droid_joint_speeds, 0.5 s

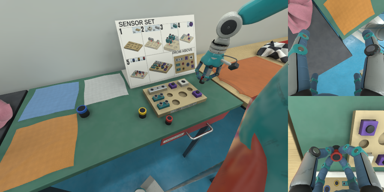R joints 4 90 -45 103 79 -49 -7, 269 -554 842, 1 0 -100, 90 43 1, 18, tips 0 -15 123, 16 0 123, 0 17 123, -15 0 123. L joints 78 59 -73 103 -89 85 -42, 458 233 1051, 0 -1 -100, -21 -98 1, 126, tips 0 73 123, 73 0 123, 0 -73 123, -73 0 123. Torso joints 544. Base. Head -42 44. Camera 137 -55 1142, 53 -48 -70, -67 -74 0

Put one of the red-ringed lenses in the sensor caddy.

[0.15, -0.14, 0.00, 0.28, -0.28, -0.27, 0.44, 0.98, 0.000, 0.000, 0.000, 0.000, 0.000, 0.000, 0.000, 0.000, 0.000, 0.000, 0.000, 0.000, 0.00, 0.00, 0.00, 0.00, 0.00, 0.00, 0.00, 0.00, 0.000, 0.000, 0.000, 0.000, 0.000, 0.000, 0.000, 0.000, 0.000, 0.000, 0.000, 0.000, 0.000, 0.000, 0.000, 0.000, 0.00, 0.00]
